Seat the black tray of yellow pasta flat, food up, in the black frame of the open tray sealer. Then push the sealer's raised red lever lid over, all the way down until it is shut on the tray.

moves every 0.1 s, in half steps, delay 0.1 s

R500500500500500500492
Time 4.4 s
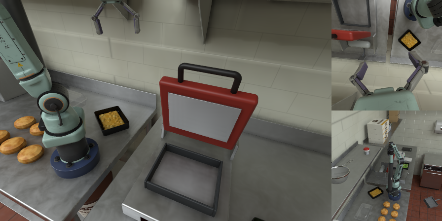C534 R469522372508599508400508504092e404496350

R502510506500488500500
R506526514500468498484
R507544526498446498500
R507560534498428496483
R505570540500416496500
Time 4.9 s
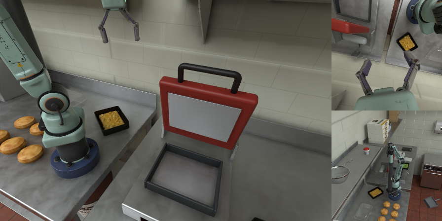C534 R470527375508599509402509483074e405497349

R501576544500408494491
R497578548502406494500
R493578548502406494491
R489578550502406494500
R487578548502406492491
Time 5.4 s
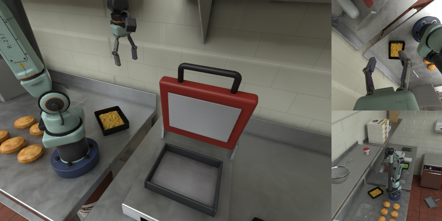C534 R470544384504599514436513424053e407496349

R483578550504406490500
R481576549504406490490
R479576547504406490500
R479574547504406488491
R477574545504406488500
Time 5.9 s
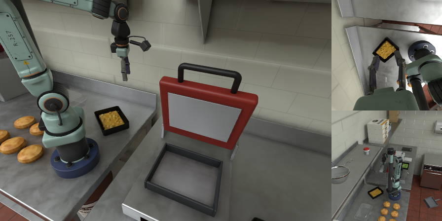C534 R466561395499599517504517402034e409495354

R477574545504406486496
R479574545504406486500
R479574545504406486500
R481574543506406486500
R481576543506408486500
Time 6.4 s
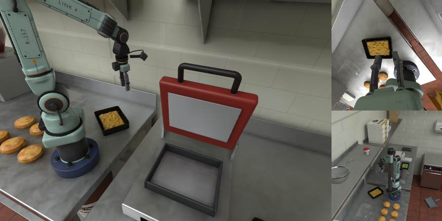C534 R461577406496598519569516430026e416495358

R483578544508408486500
R481580543510406486500
R481582543512406486500
R477584543514406488500
R475582541518412489500
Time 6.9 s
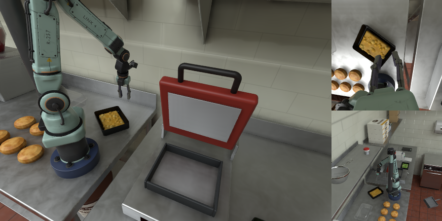C534 R457595415492597522599510493026e430496368

R473578539520418491500
R475566533520430493500
R477554527516442494500
R484534518512462496500
R492518510
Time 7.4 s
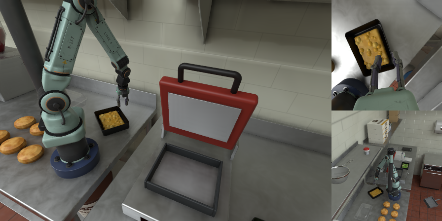C534 R451611423483595528588501548026e444503380

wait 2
R500500500500500500500
hold
R502516502
R502540506
R500562512500498500500
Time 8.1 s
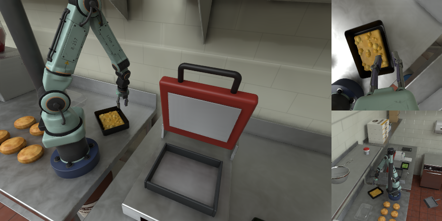C534 R451614424482594529585500552026e448506383

R494572518
R492568518
R492556516
R494536510
R496518506
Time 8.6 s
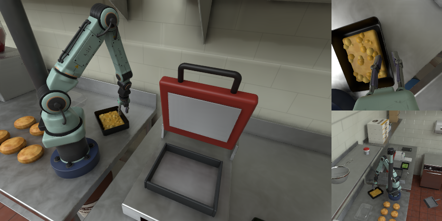C534 R450627427482594528585500553026e455515392

hold
R500500500500500500474
R500500500
hold
hold
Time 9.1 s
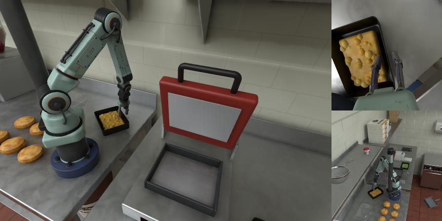C534 R449629428482594529585500553019e456517393

hold
hold
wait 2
R500488500
R500472500
R500454500
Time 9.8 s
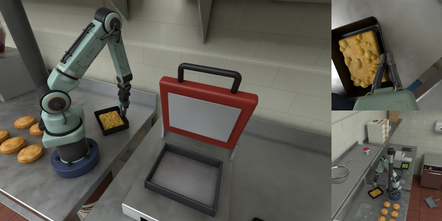C534 R449629428482594528585500553003e456517393

R500442500
R500436498
R500440500
R500460500
hold
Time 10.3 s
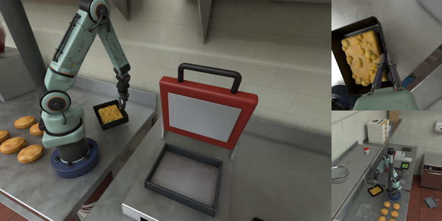C534 R449617428482594529585500553003e449508386

hold
hold
R510484490500512502500
R523468479500524502500
R537452467500538502500
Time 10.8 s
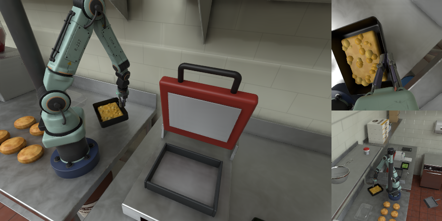C534 R450614427483594530587500550003e448507385

R545444459498544502500
R551438453498552500500
R553434447500556500500
R552432441500558500500
R552432437500558502500
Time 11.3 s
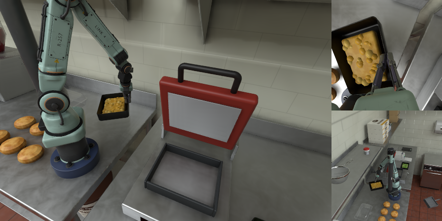C534 R461601417495594534599500515003e438499372

R548432431500558502500
R546434425500558502500
R540436413500558500500
R535440403500556500500
R527448391500554500500
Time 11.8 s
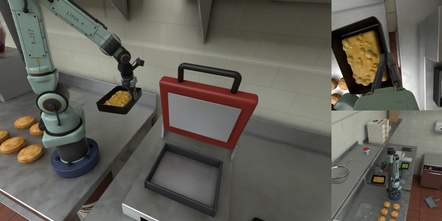C534 R471586401510594532596500471003e423495361

R519456382500552502500
R513464376500550502500
R510470372500548502500
R506478370500548502500
R500484370500548500500
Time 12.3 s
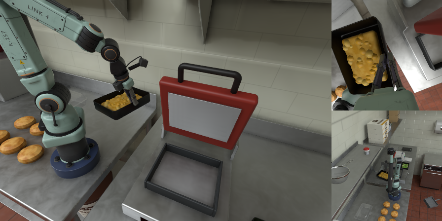C534 R475577374521594526577500437003e407496355

R496492370500550500500
R494500370500550500500
R496508368500552502500
R500514370500552502500
R509522374500556502500
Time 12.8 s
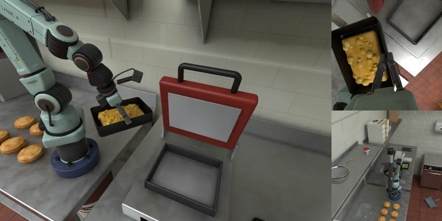C534 R474577345530594516548500412003e402496355

R521530385500556500500
R537540407498558500500
R552548429498558500500
R569552460500558500500
R583552482500556500500
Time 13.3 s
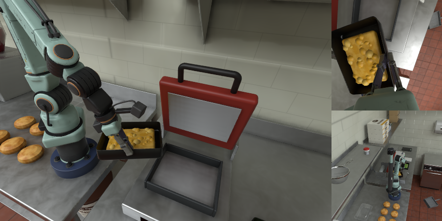C534 R481585324534594501505499400003e418495354

R588548502500550500500
R584542510500546500500
R572534514502538500500
R558528514502530500500
R538516511
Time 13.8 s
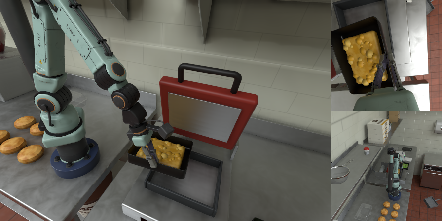C534 R499595324531594488467499406003e442499355

hold
R504500502
R500498500500500498500
hold
R500498500502500498500
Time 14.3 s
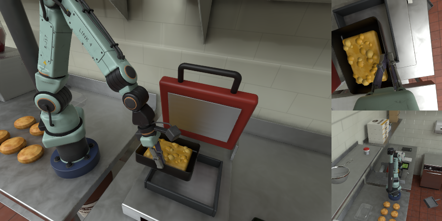C534 R501596325531594487464499407003e445500355

hold
hold
R518498493
R538500485
R555504480
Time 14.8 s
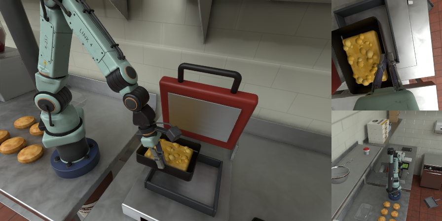C534 R504596324531594488464500407003e447501355

R559510478
R555522480
R549534481
R534546487
R520554493
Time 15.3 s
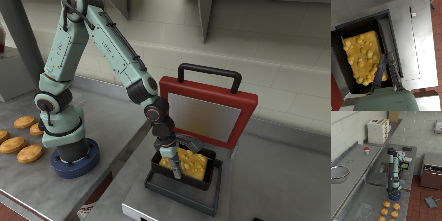C534 R514601320531594488464500407003e456506353

R508556496
R502552498
R500542500
R500532502
R500518502
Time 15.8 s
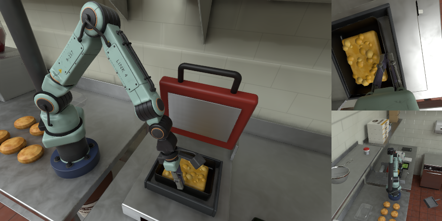C534 R516612319532594488464500407003e465513351

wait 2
R498500500
hold
R500500500500500500510
R500500500498500500507
hold
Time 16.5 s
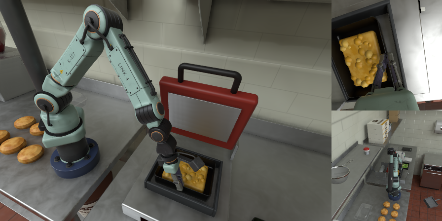C534 R516614319532594488464501407005e466514351

hold
hold
hold
R498478500
R496454502
R484428514
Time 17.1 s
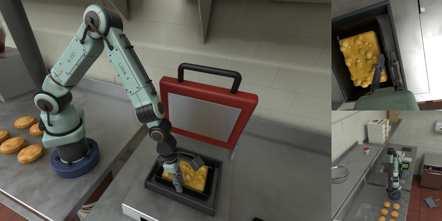C534 R516613319532594488464500407013e466514351

R469416529500500498487
R455412551498502494500
R444416564496502490500
R440424578496502490500
R438430584496502488500
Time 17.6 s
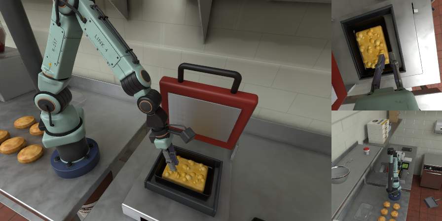C534 R509596327535593486464500407005e449502356

R437436590494502488500
R439438594494502488500
R443440596494504488500
R449440599494504486500
R463438603492504484500
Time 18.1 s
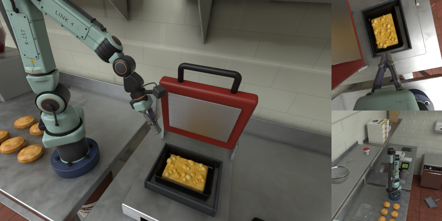C534 R496581347543588482462500407000e420495357

R479436605492504484500
R501432604493504482500
R523430599493506480500
R550430585491506480500
R572430566491506478500
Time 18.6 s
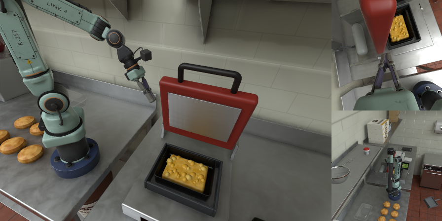C534 R492566369554580475459500409000e412495356

R593438529489504478500
R604446491489504478500
R601458459489504480500
R592466445491504480500
R574476444492502484500
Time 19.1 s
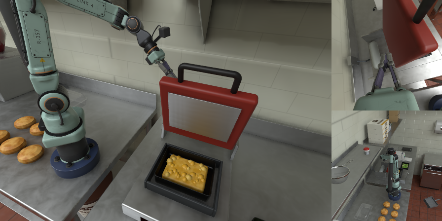C534 R511553374565569467455500411000e425495364

R555484452494502488500
R531490469
hold
hold
hold
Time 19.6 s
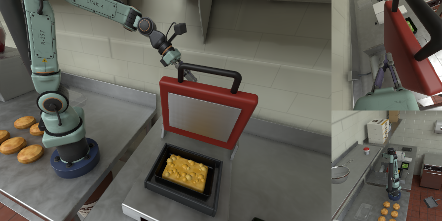C534 R522549365570562464454500411000e430496364

R500500500
R498502496
R493506482
R485510460502500502500
R476516439504498508500
R470520423508498514500
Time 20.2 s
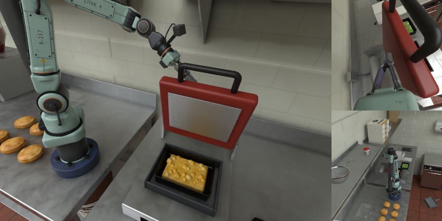C534 R521550363570562464454500411000e428496363

R465532409509498518500
R461542399509496522500
R459556397511496524500
R461564401511496524500
R463576407511496524500
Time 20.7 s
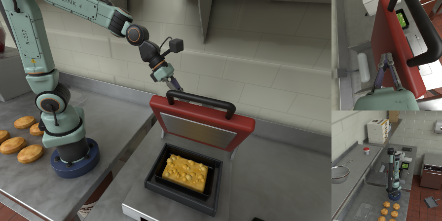C534 R514558344562573471457500410000e421495358

R466584415509496526500
R468594423509496526500
R472600431509496526500
R478602443511496524500
R483598456509496522500
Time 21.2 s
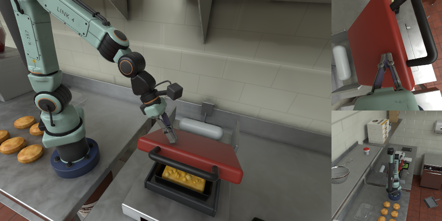C534 R507578325546586480460500408000e434497355

R487588468507496520500
R491578476506496516500
R494564486506498512500
R496550490506498510500
R498536494504498508500
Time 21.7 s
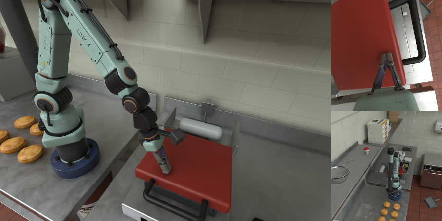C534 R505595319536592485462500407000e446501353

R498526496502498506500
R500520500
R500514500500500502500
R500510500
hold
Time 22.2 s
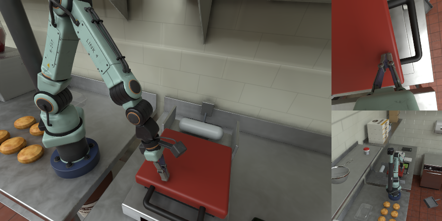C534 R504601318532594487463500407000e452504351

hold
R496480502500500500512
R492454504500500500540
R480420509500500500540
R470402513500500500540
R460400515500500500540
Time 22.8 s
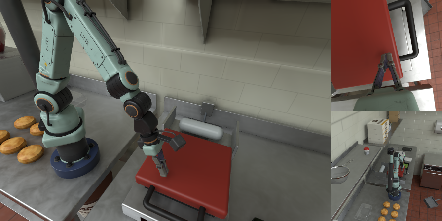C534 R503594319532594487463500407000e446501352

R462414515500500500540
R472446511500500500540
R486476506500500500540
R496494502500500500540
R500500500500500500540
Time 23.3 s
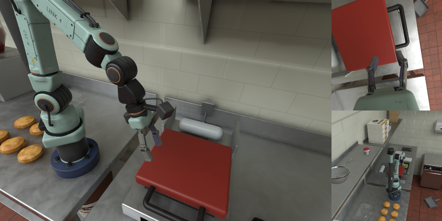C534 R496578321532594487463500407049e428496355

R502500500500500500526
hold
hold
hold
hold
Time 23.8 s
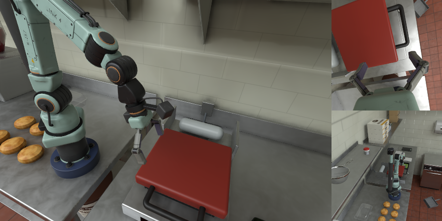C534 R496578321532594487463500407092e429496355

hold
hold
hold
hold
hold
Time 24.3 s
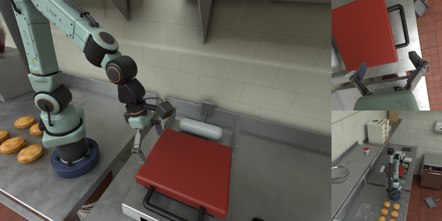C534 R496578321532594487463500407092e429496355

hold
hold
hold
hold
hold
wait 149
done
